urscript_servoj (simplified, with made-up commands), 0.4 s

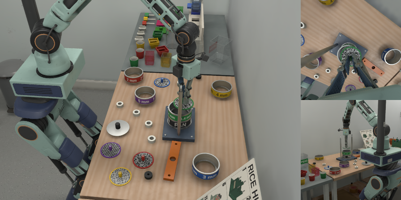R joints -15 42 -29 93 24 51 -70, 565 -49 156, 1 0 -100, 73 -68 0, 11. Torso joints 355. Base. Camera 568 -1011 934, -11 76 -64, 99 12 -2
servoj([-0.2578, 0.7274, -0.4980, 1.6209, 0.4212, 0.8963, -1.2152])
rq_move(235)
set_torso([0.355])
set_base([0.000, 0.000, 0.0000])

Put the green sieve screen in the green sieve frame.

servoj([-0.2666, 0.7295, -0.4861, 1.6693, 0.4329, 0.8575, -1.2030])
rq_move(255)
